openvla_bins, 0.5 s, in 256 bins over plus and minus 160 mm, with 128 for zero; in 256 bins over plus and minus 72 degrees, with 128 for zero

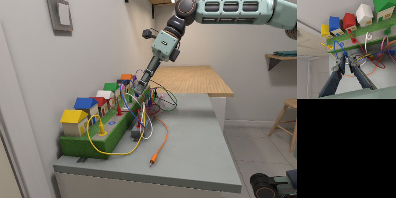R -27 -37 574, -52 85 7, 10 -2 99, 10. Base. Camera 303, -5 -95 -31

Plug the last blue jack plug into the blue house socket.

72 160 103 151 136 144 1 128 128 128
